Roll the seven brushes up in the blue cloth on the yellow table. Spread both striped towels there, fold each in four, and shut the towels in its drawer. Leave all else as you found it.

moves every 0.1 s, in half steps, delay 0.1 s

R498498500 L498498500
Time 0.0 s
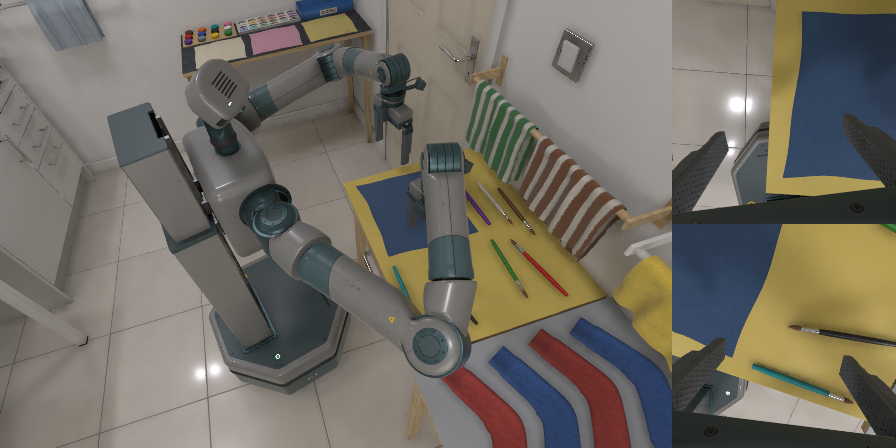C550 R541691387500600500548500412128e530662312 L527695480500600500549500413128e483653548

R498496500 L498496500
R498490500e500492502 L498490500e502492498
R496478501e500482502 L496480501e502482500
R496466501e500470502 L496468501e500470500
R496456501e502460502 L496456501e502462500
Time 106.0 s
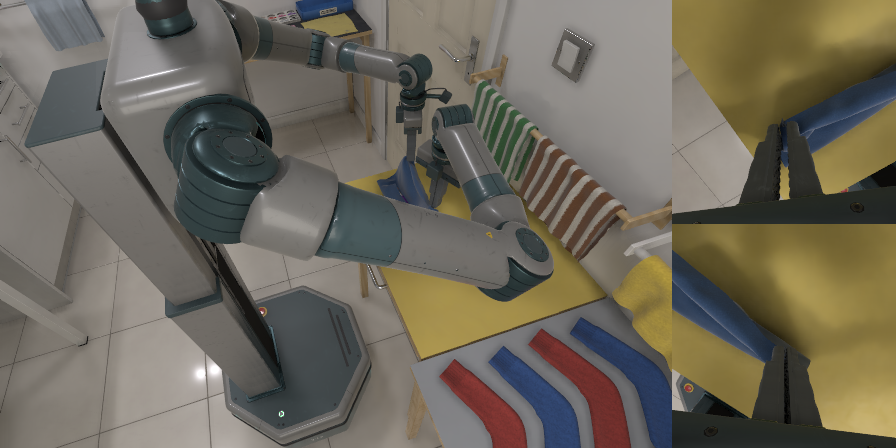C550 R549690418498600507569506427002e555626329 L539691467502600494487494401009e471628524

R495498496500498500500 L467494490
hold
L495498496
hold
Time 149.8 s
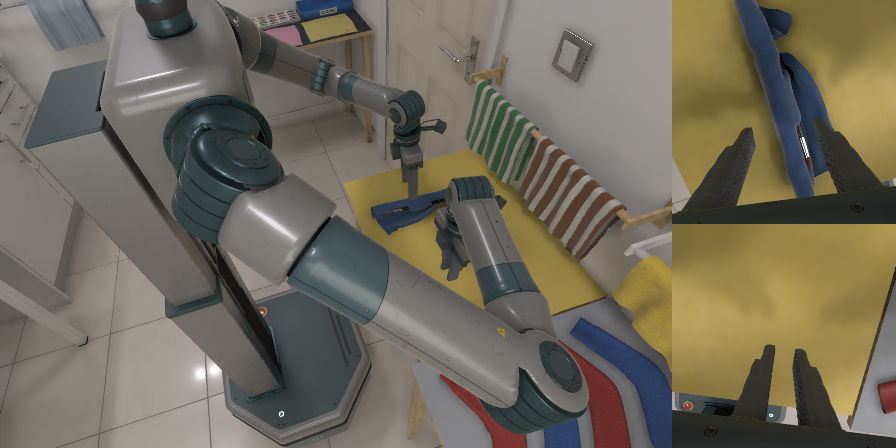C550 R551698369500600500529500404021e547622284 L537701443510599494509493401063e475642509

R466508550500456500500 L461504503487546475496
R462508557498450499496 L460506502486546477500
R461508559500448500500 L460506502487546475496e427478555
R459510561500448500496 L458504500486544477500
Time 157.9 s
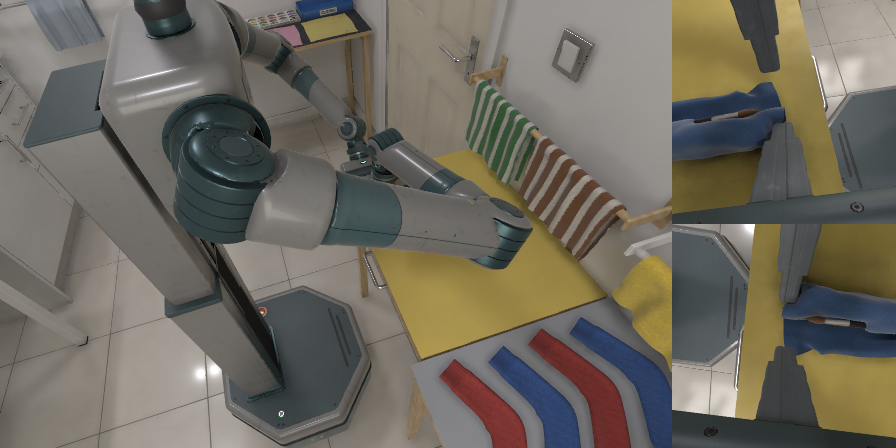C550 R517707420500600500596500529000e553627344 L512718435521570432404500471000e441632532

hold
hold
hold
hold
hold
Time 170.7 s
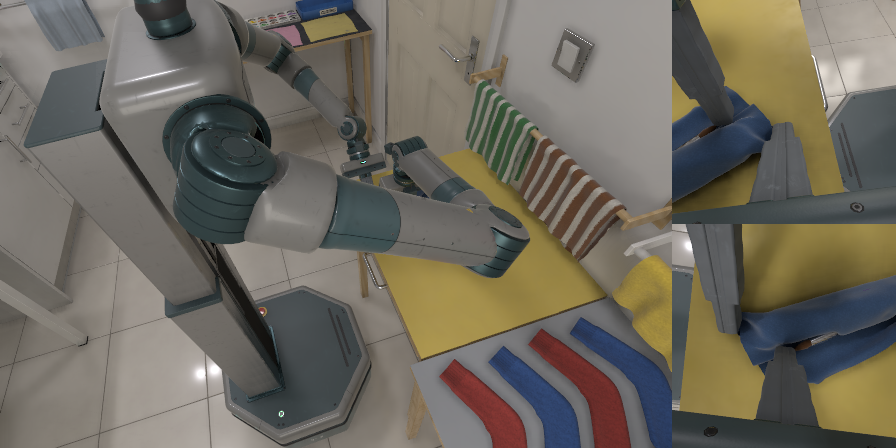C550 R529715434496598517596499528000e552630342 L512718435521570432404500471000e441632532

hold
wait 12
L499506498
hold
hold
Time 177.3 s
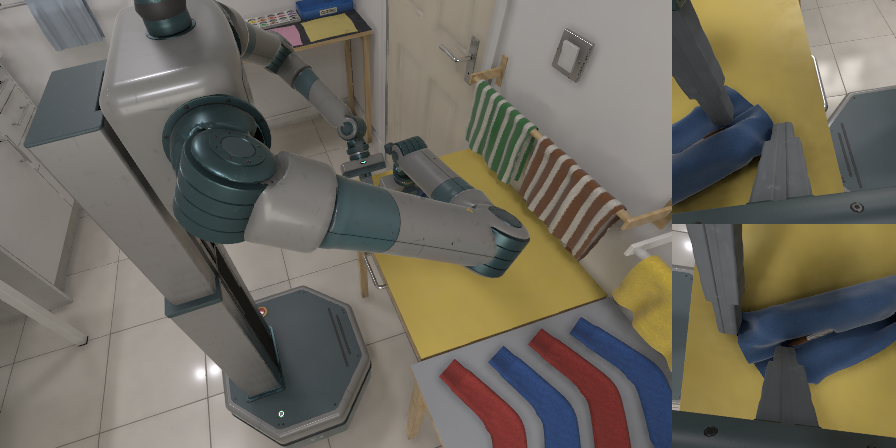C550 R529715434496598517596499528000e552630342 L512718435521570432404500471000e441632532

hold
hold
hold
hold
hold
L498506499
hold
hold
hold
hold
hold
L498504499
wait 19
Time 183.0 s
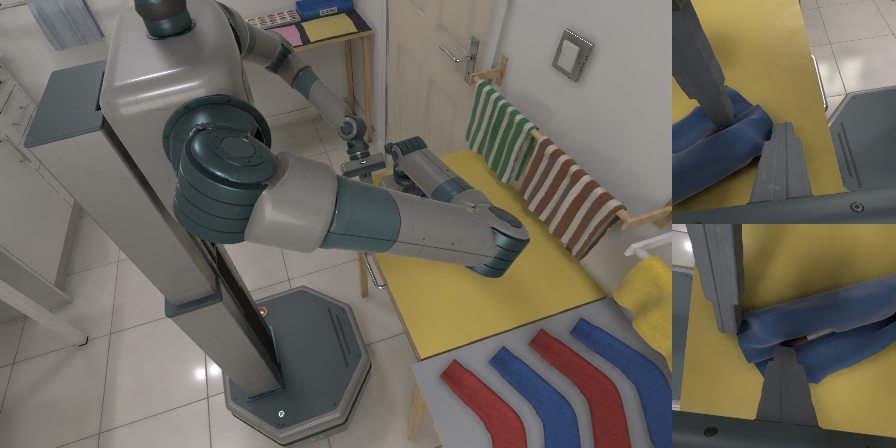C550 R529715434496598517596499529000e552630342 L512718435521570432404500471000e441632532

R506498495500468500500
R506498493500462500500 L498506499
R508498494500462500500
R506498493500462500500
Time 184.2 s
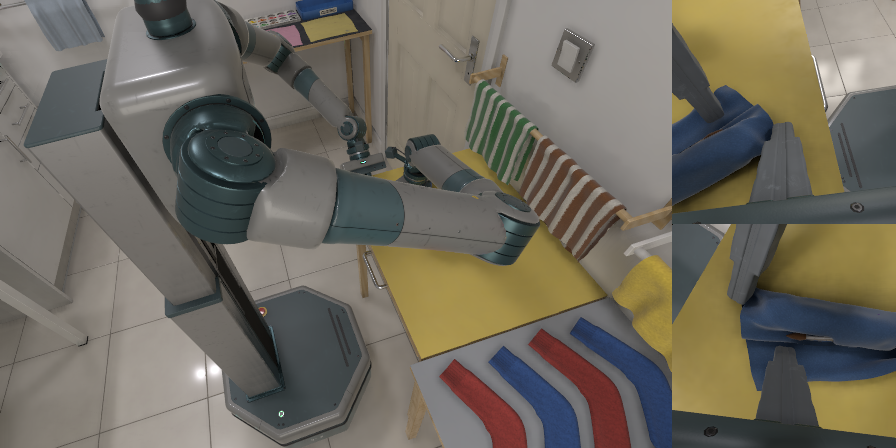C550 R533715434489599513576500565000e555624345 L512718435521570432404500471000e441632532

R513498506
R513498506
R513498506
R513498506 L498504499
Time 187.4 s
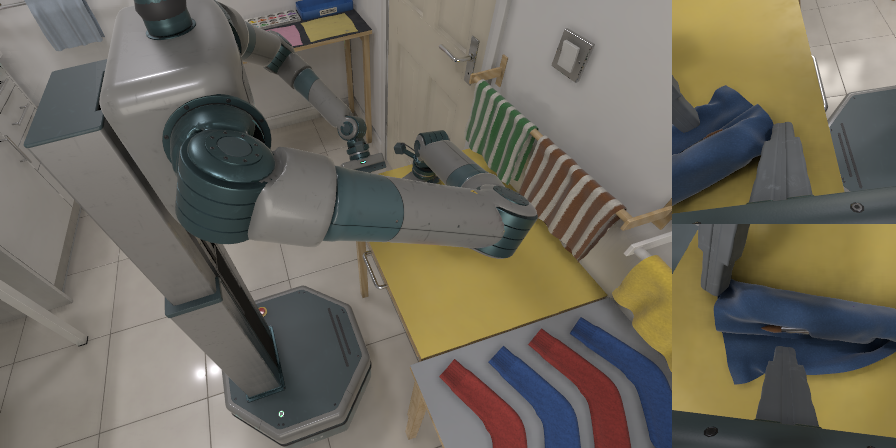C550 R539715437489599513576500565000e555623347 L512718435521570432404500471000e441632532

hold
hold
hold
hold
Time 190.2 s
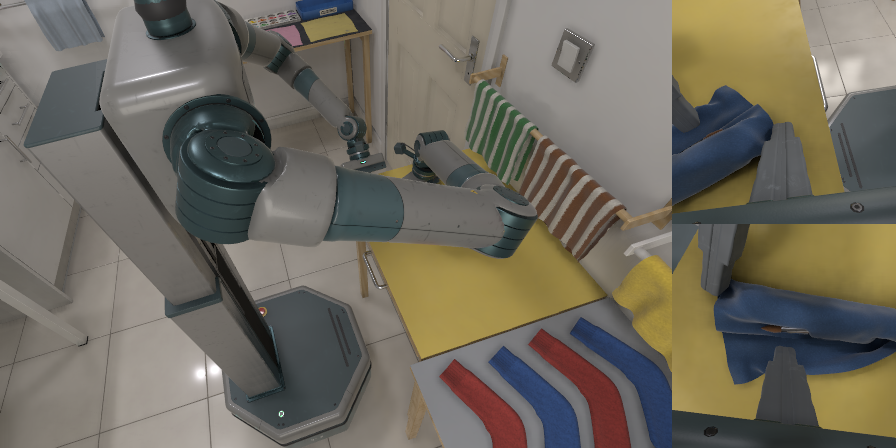C550 R539715437489599513576500565000e555623347 L512718435521570432404500471000e441632532

hold
hold
hold
hold
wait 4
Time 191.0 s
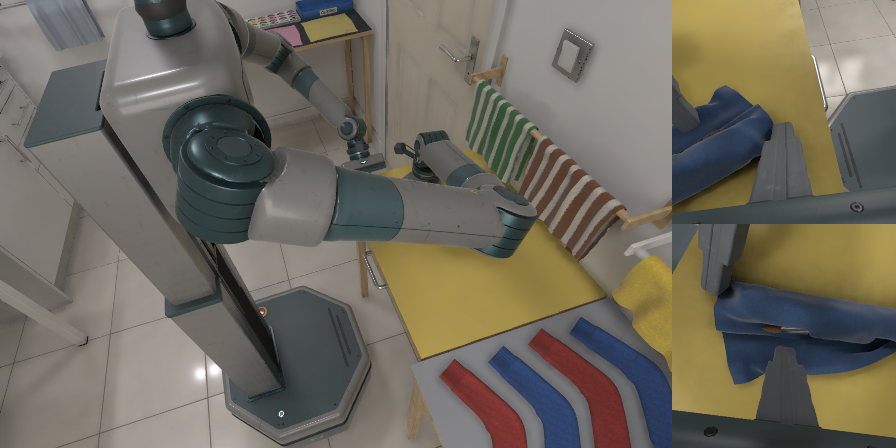C550 R539715437489599513576500565000e555623347 L512718435521570432404500471000e441632532

R493498494
R488498490500498500500
R479498485e504496495
R476498482500496500500
R473498479500496500500 L498504499
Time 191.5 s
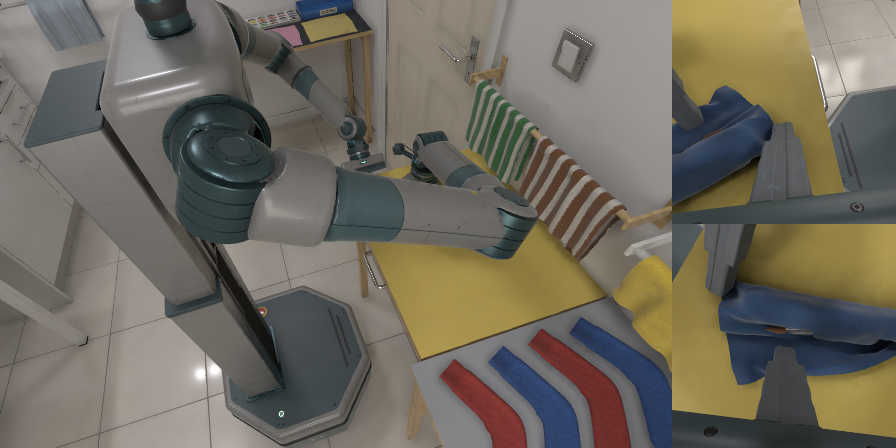C550 R537715436489599513576500565000e555623347 L512718435521570432404500471000e441632532

R471496479500494500500
R469498478
R468498482500496500500 L498506499
R471498487500496500500
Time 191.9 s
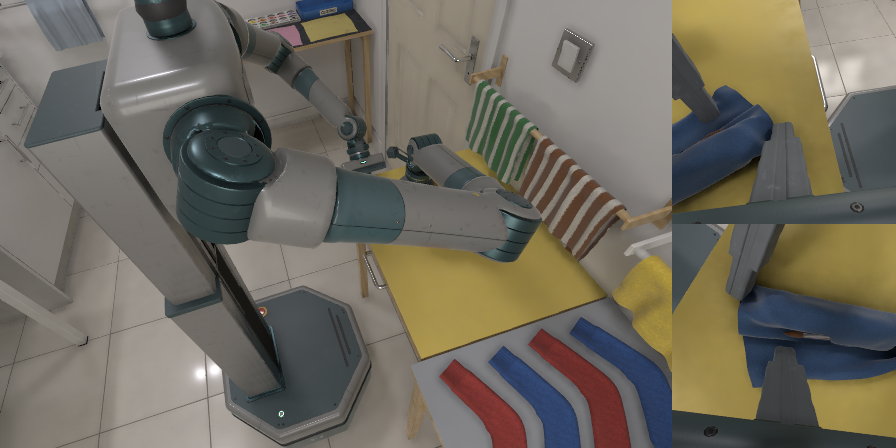C550 R533715433489599513574499567000e556623345 L512718435521570432404500471000e441632532

R475498492
R485498495
R490498497
hold
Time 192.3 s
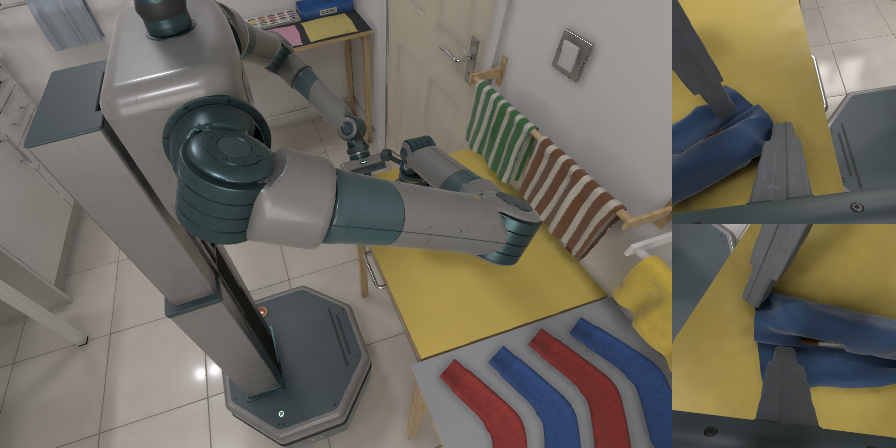C550 R529715432489599513573499568000e555624344 L512718435521570432404500471000e441632532

hold
hold
hold
hold
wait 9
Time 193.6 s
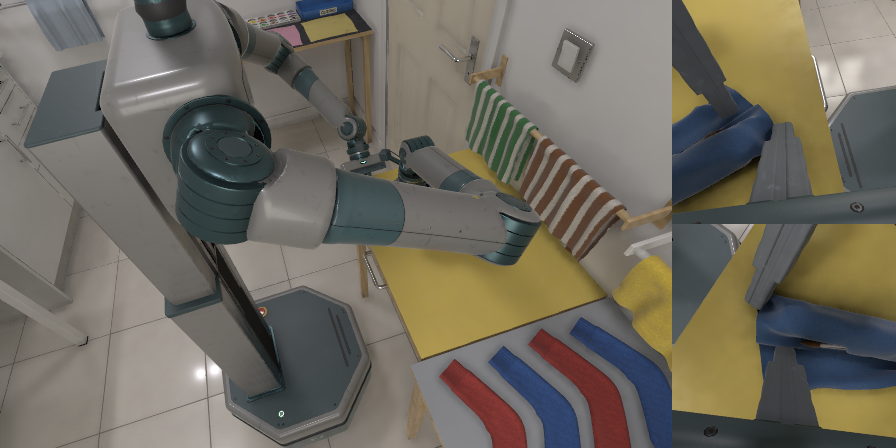C550 R529715432489599513573500568000e555624344 L512718435521570432404500471000e441632532

hold
hold
hold
hold
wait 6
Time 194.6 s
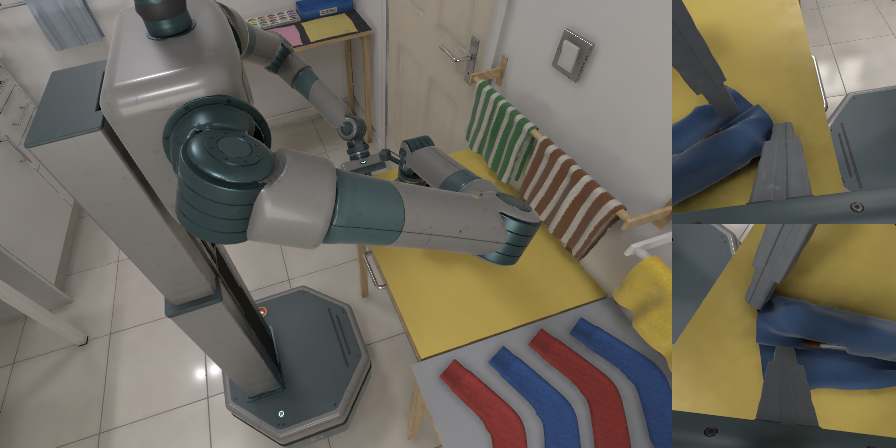C550 R529715432489599513573500568000e555624344 L512718435521570432404500471000e441632532

hold
hold
hold
hold
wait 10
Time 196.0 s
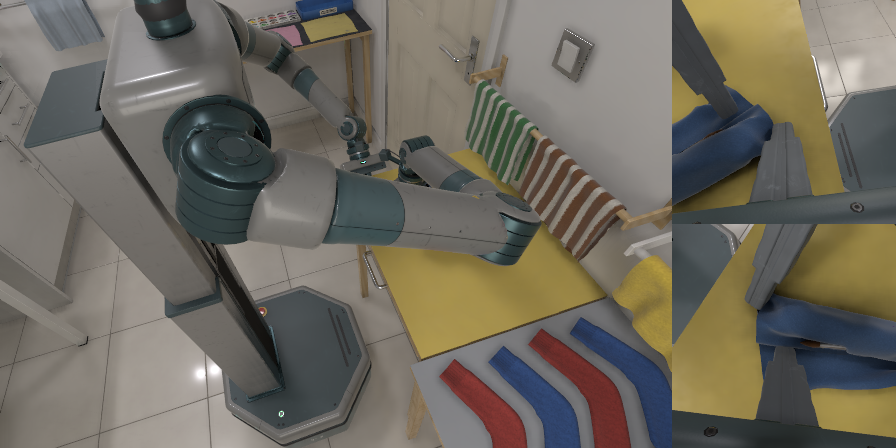C550 R529715432489599513573500568000e555624344 L512718435521570432404500471000e441632532

hold
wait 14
R497500503500496500500
R496502507500494500500
R495504511500492500500
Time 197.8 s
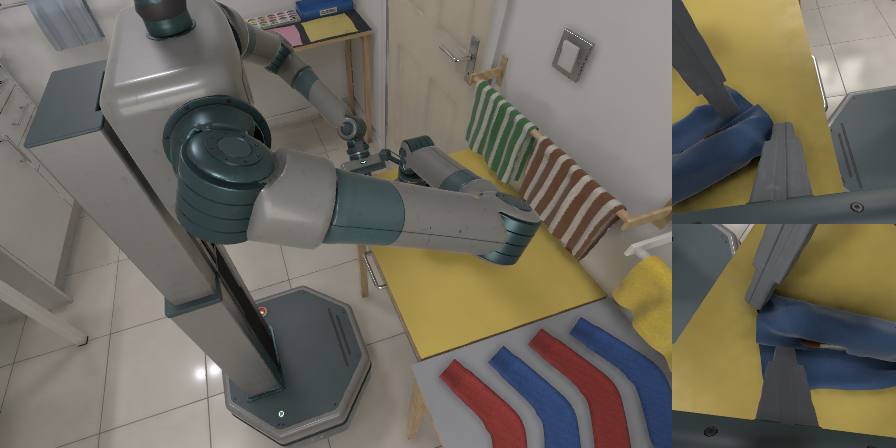C550 R529715432489599512572500569000e555624345 L512718435521570432404500471000e441632532

R495506511500492500500
R496504507
R499502504
hold
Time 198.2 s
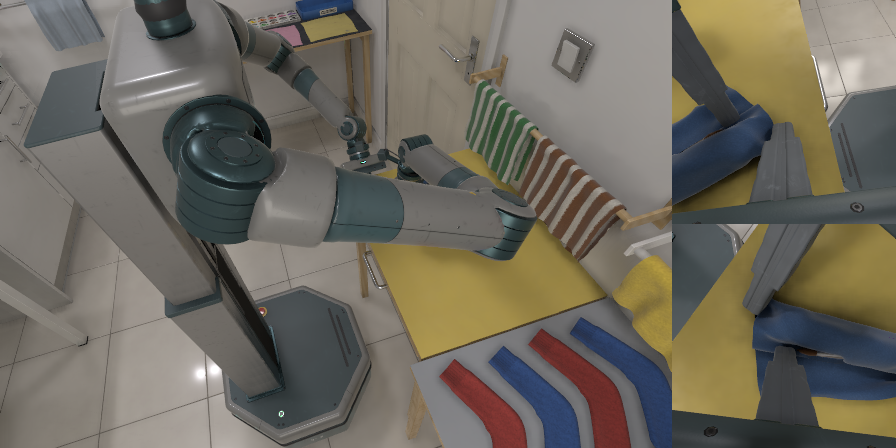C550 R528716434488599512570500572000e555624347 L512718435521570432404500471000e441632532

hold
hold
L498504499
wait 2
R502498501
R505498504 L498506499
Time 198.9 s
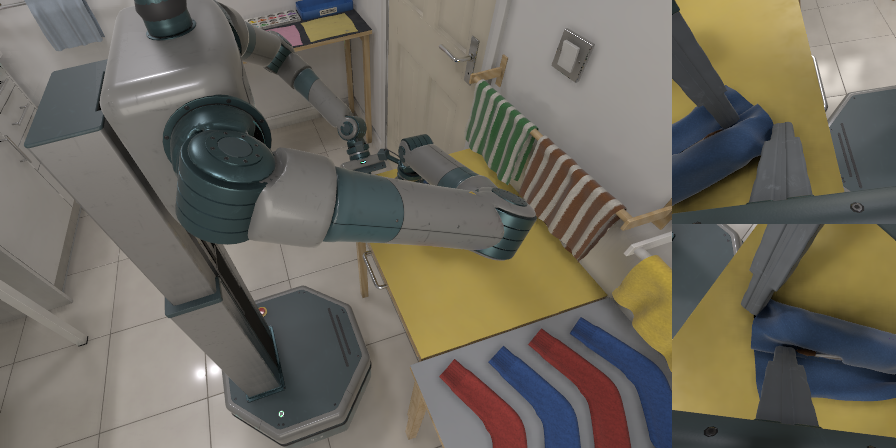C550 R528716434488599512570500572000e555624347 L512718435521570432404500471000e441632532

R508500507
R508500509
R510500509
R510500509
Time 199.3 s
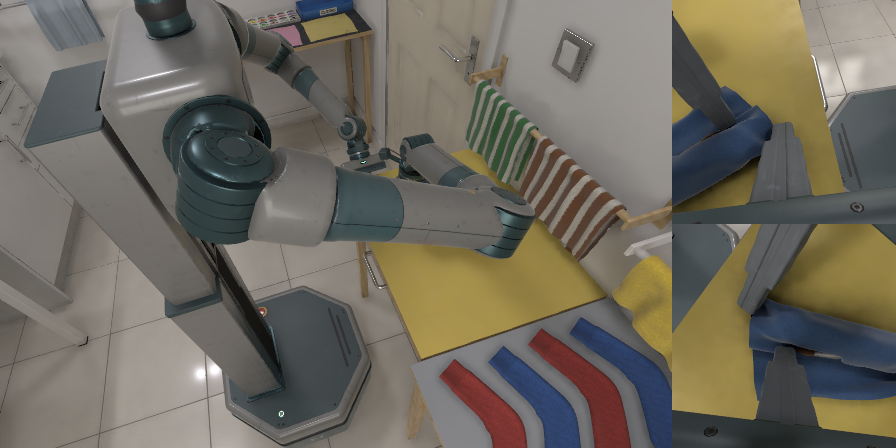C550 R529716435488599512569500572000e555624348 L512718435521570432404500471000e441632532

R510500509
R510500509
R510500507
R510500507
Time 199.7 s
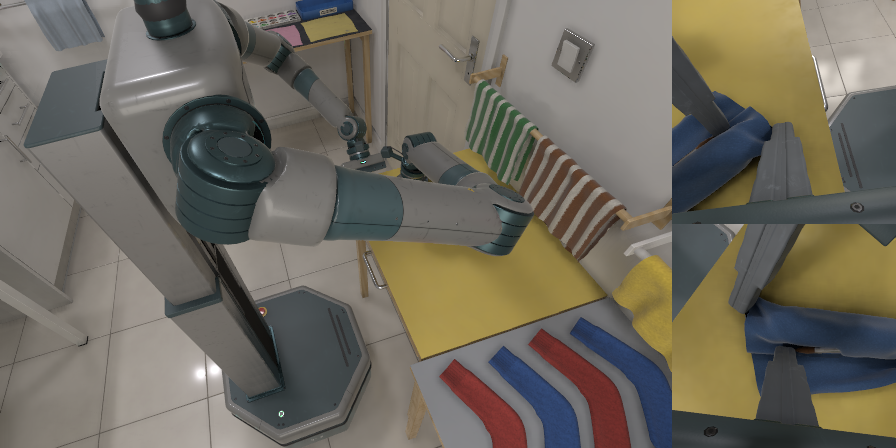C550 R531716437488599512569500572000e554624349 L512718435521570432404500471000e441632532

R510500507
R510500507 L498504499
R510500507
R510500509
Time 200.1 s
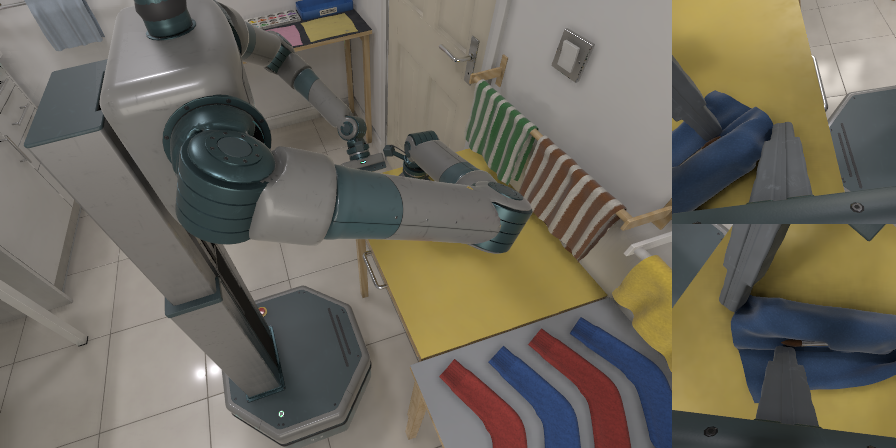C550 R532717438488599512570500572000e554624350 L512718435521570432404500471000e441632532

R508498509
R508498509
R510500507
R510500507
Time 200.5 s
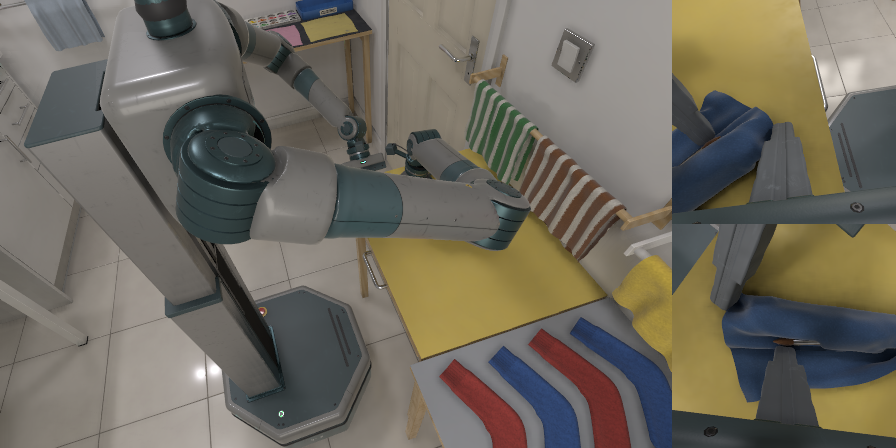C550 R534717440488599512570500572000e554624352 L512718435521570432404500471000e441632532

R510500509 L499506498
R510500509
R510500509
R508500507
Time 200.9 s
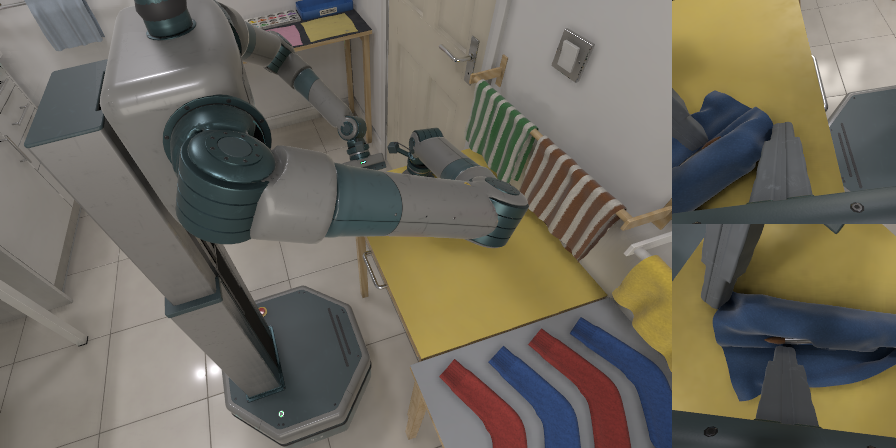C550 R536717441488599512569500572000e553624353 L512718435521570432404500471000e441632532

L498504499
R504498501
hold
hold
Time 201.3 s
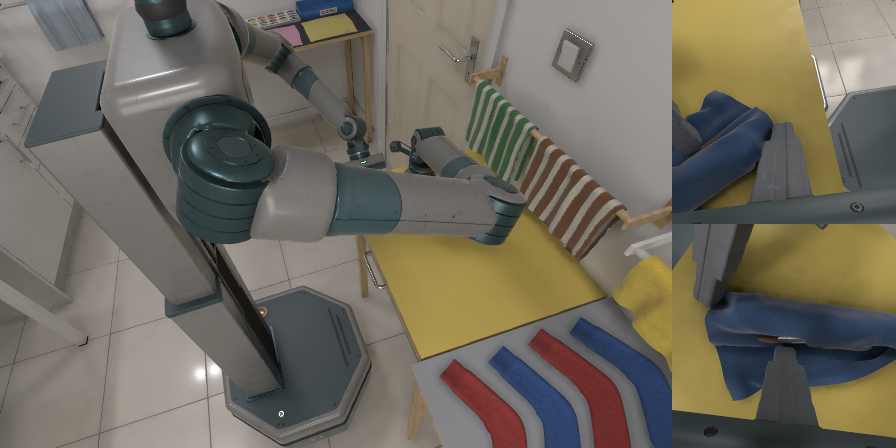C550 R537717442488599512569500572000e553624354 L512718435521570432404500471000e441632532

hold
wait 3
R498498493505498506500
R498496487509496511500
R496494480516496517500
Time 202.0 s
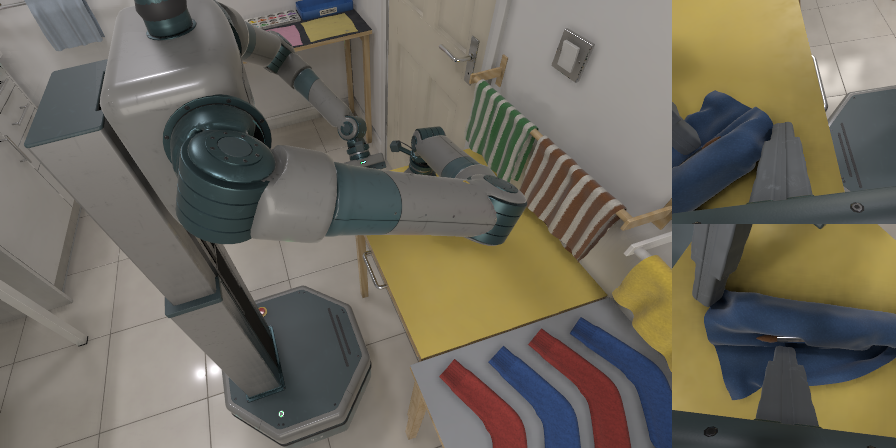C550 R537717442488598512569500572000e553624354 L512718435521570432404500471000e441632532

R493494475519494520500
R486496471524494526500
R481496471525492528500 L496506499
R478498468526492531500e491528424
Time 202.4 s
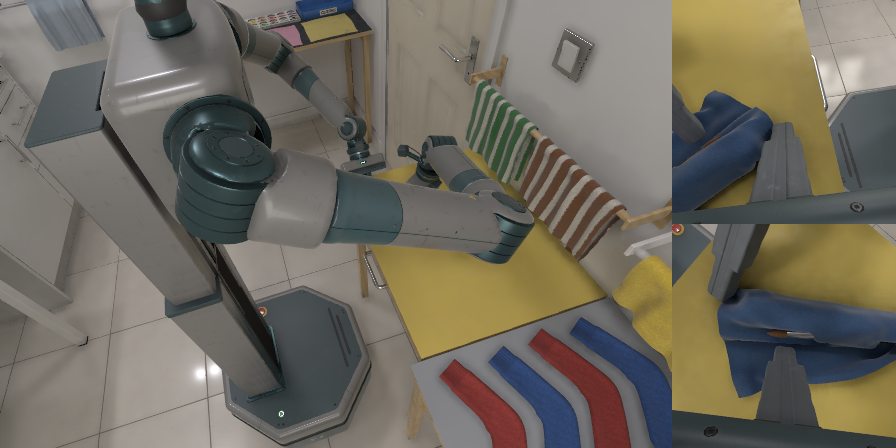C550 R536716439477595520567500574000e554626345 L512718435521570432404500471000e441632532

R475496472528492531500
R476498474527492529500
R475498478525492526500
R477500485522494523500 L498504499
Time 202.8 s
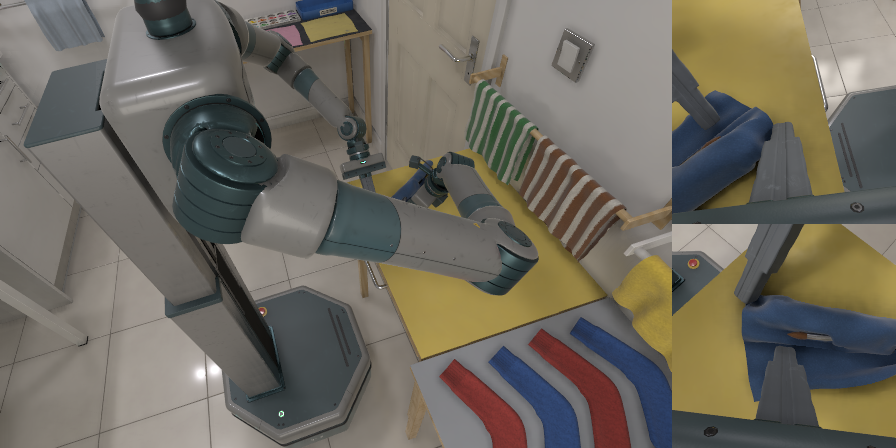C550 R533716435461587531564501577000e553631333 L512718435521570432404500471000e441632532

R480502490519496520500
L498506499
hold
hold
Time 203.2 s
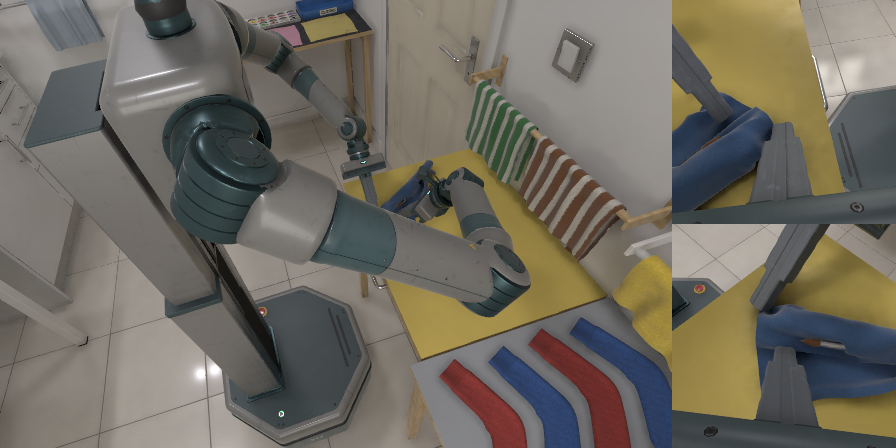C550 R530717433451578539562500579000e549636328 L512718435521570432404500471000e441632532

hold
R499500498
hold
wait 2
L498504499
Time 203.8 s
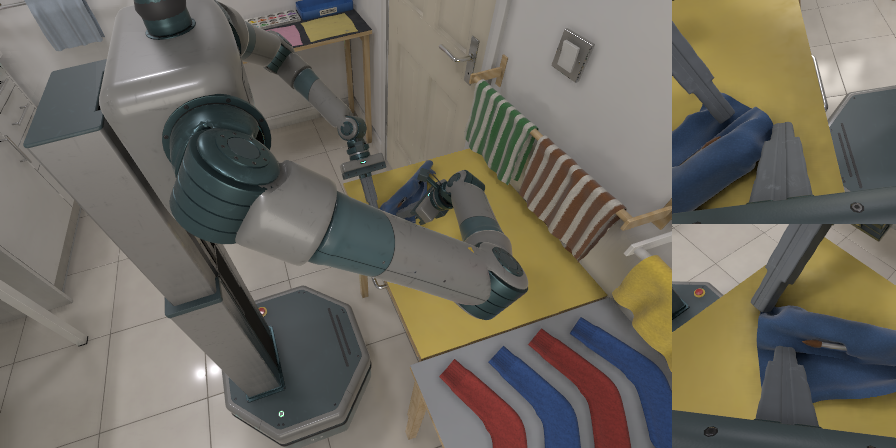C550 R529717433450577540562500579000e549637327 L512718435521570432404500471000e441632532

R497498497499504498500
R495496496495510496500
R493496496492518493500
R490494497490524491500
R487496500486530490500
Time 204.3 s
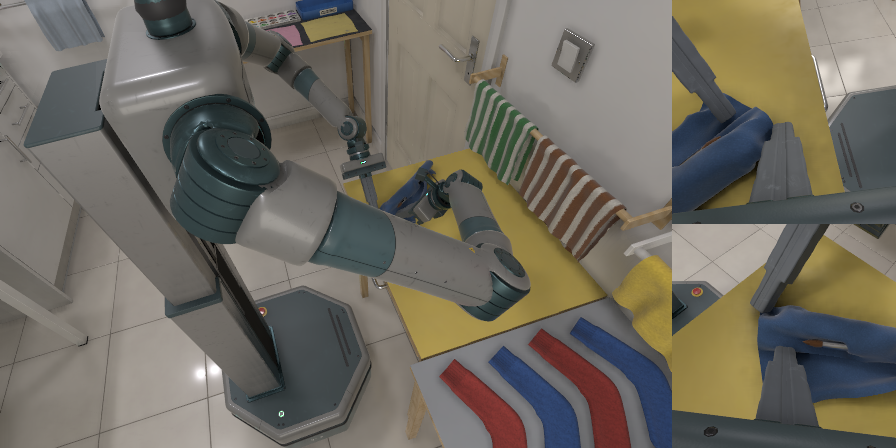C550 R529717433453579540565500576000e549636326 L512718435521570432404500471000e441632532

R485496502485532487500 L498506499
R486498504485534487500e510486503
R488498507485534487500e508490509
R489498507487534488500e504496514
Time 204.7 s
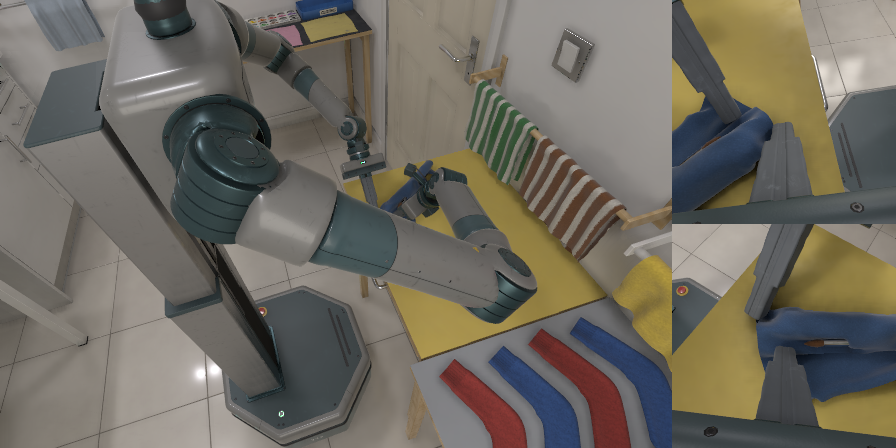C550 R527716433465584540576501565000e551634325 L512718435521570432404500471000e441632532

R491500510486532490500
R495502509488528490500
R498502506490522493500
R499502504493514494500
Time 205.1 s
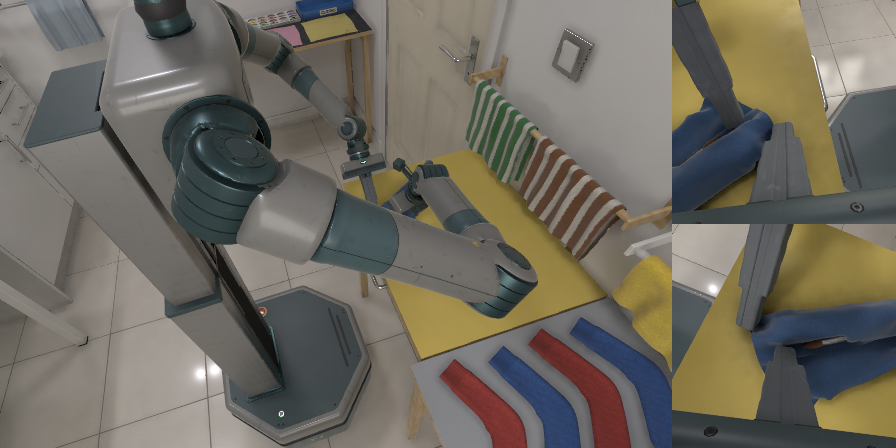C550 R526716435477589539586500550000e551634327 L512718435521570432404500471000e441632532

R500500500497508497500
hold
hold
hold
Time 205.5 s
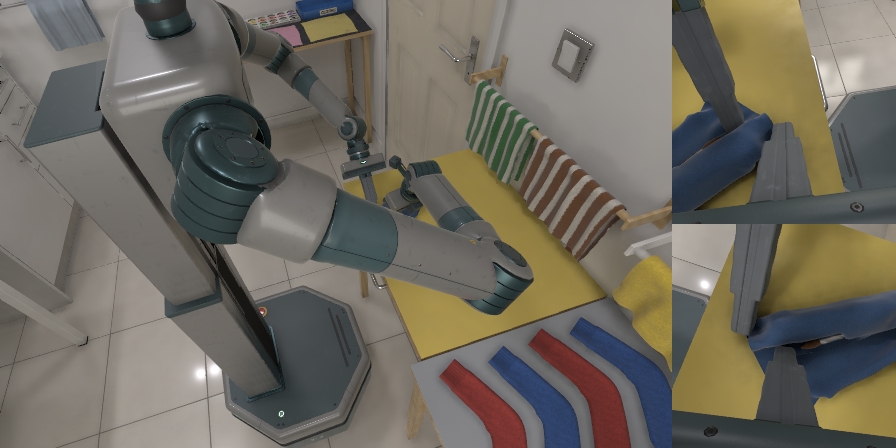C550 R526717435481591538589500545000e550634328 L512718435521570432404500471000e441632532

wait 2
R502500501
R505500504
R507500506
R508498507
